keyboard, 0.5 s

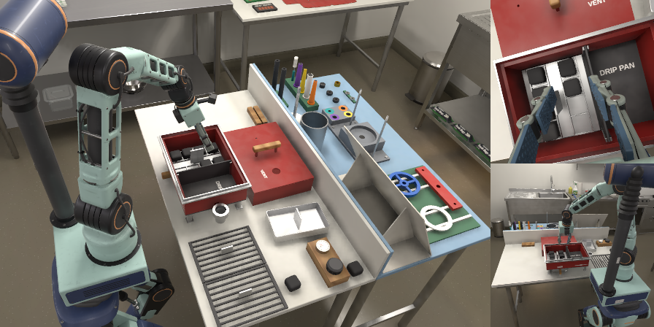R -78 934 1054, 32 94 13, 37 1 -93, 54. Base. Camera 1940, 4 70 71, 100 -6 0

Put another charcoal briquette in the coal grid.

> d112 f13 s84 x1
